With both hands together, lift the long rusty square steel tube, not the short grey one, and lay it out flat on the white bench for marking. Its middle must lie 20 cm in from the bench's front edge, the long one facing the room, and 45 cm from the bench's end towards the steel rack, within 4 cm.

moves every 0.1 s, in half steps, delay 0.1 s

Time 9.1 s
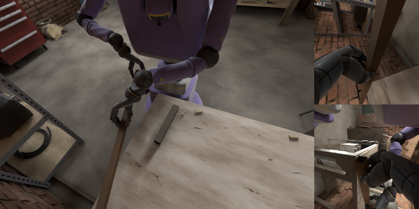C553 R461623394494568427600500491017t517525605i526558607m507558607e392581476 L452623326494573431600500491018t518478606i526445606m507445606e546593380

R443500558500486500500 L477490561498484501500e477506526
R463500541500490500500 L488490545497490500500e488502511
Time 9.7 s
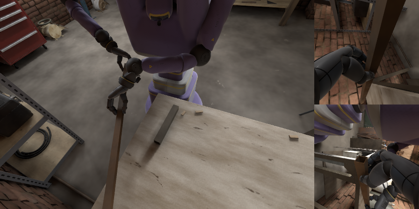C553 R447623410504568427600499505017t517525605i526558607m507558607e378556485 L446623342503572431600500504018t518478606i526445606m507445606e541596388

R489500522498492501500 L506490530498492501500e502502503
R492500520500492500500 L511492529500492500500e504502502
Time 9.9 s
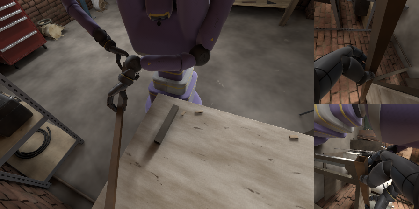C553 R445623413506568427600499508017t517525605i526558607m507558607e377550484 L446622345505572431600500508018t518478606i526445606m507445606e540596388

R491500521501492502500 L511490529500492500500e501500502
R489498520500492503500e495464476 L510490527500492500500e501500502
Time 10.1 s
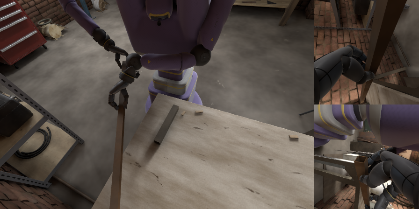C553 R444623415509568427599499511017t517525605i526558607m507558607e375545481 L448622347507572431599500511018t518478606i526445606m507445606e541597388

R495500513e498482487 L508490521500494500500e498500501
R499500506e500496490 L504492512
